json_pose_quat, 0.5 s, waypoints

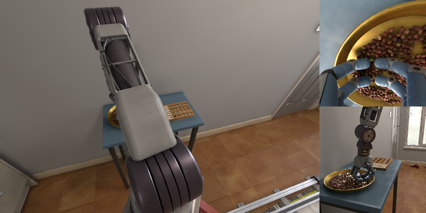R 592 -417 12, -2 -20 -98, 99 -15 1, 7, tips 18 -11 131, 18 11 130, -18 12 131, -18 -11 131. Head -69 42. Camera 173 112 707, 27 -70 -66, -93 -36 0
{"arm": {"position": [0.592, -0.417, 0.012], "rotation": [0.068, 0.754, 0.650, -0.073], "gripper": 0.007, "thumb": [0.018, -0.011, 0.131], "index": [0.018, 0.011, 0.130], "middle": [-0.018, 0.012, 0.131], "ring": [-0.018, -0.011, 0.131]}, "head": [-1.198, 0.727]}

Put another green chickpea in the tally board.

{"arm": {"position": [0.592, -0.417, 0.002], "index": [0.018, 0.012, 0.130], "ring": [-0.018, -0.012, 0.131]}}
